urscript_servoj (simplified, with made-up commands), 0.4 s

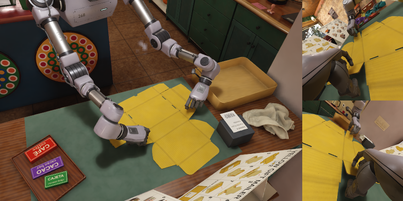R joints 40 0 60 45 -81 -69, 635 -133 13, 7 17 -98, 34 92 19, 24, tips 15 20 108, 23 73 110, 5 44 74, -11 40 66, -27 38 60. L joints 43 7 56 51 -85 -73, 638 197 25, 5 -18 -98, -33 93 -19, 24, tips 16 -20 108, 23 -73 110, 5 -44 74, -11 -40 66, -27 -38 60. Torso joints 491. Base. Camera 1093 -499 888, -51 47 -72, 63 77 5
right: servoj([0.6936, 0.0014, 1.0385, 0.7774, -1.4215, -1.2081])
right: rq_move(192)
right: set_thumb([0.015, 0.020, 0.108])
right: set_index([0.023, 0.073, 0.110])
right: set_middle([0.005, 0.044, 0.074])
right: set_ring([-0.011, 0.040, 0.066])
right: set_little([-0.027, 0.038, 0.060])
left: servoj([0.7497, 0.1234, 0.9720, 0.8899, -1.4842, -1.2686])
left: rq_move(192)
left: set_thumb([0.016, -0.020, 0.108])
left: set_index([0.023, -0.073, 0.110])
left: set_middle([0.005, -0.044, 0.074])
left: set_ring([-0.011, -0.040, 0.066])
left: set_little([-0.027, -0.038, 0.060])
set_torso([0.491])
set_base([0.000, 0.000, 0.0000])

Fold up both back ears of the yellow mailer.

right: servoj([0.6895, -0.0582, 1.1149, 0.7200, -1.4531, -1.1380])
right: rq_move(191)
left: servoj([0.7282, 0.0760, 1.0553, 0.8497, -1.4964, -1.2090])
left: rq_move(193)
set_base([0.000, 0.000, 0.0001])
